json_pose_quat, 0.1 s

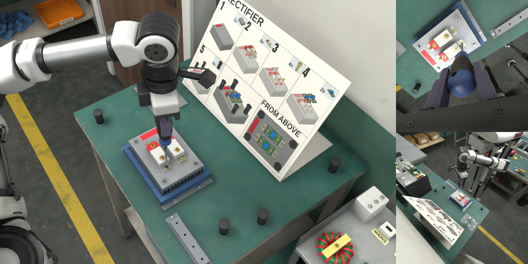R 563 224 235, -2 1 -100, -17 -99 -1, 33. Base. Camera 429 -288 906, 23 55 -80, 93 -38 0
{"arm": {"position": [0.563, 0.224, 0.235], "rotation": [0.005, -0.996, 0.084, 0.009], "gripper": 0.033}, "base": [0.000, 0.000, 0.000]}

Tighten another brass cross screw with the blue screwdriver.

{"arm": {"position": [0.564, 0.223, 0.234], "rotation": [0.001, -0.976, 0.218, 0.006], "gripper": 0.024}}
